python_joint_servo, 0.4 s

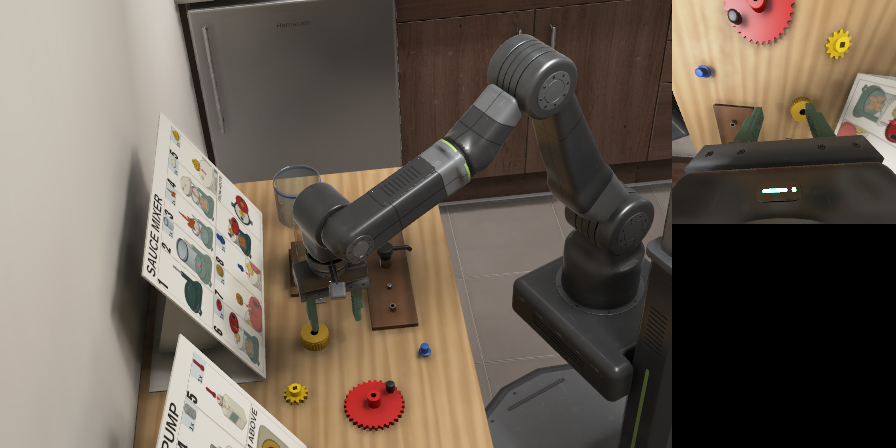R joints -93 35 68 0 77 -72, 97 551 77, 0 0 -100, 27 96 0, 61. Torso joints 334. Base. Camera -933 1049 1278, 67 -34 -66, -50 -86 -7
arm.servo_j([-1.619, 0.619, 1.187, 0.004, 1.337, -1.249])
arm.gripper.move(0.061)
torso.move(0.334)
base.move(0.000, 0.000, 0.000)

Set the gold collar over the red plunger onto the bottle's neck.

arm.servo_j([-1.555, 0.686, 1.116, 0.003, 1.342, -1.312])
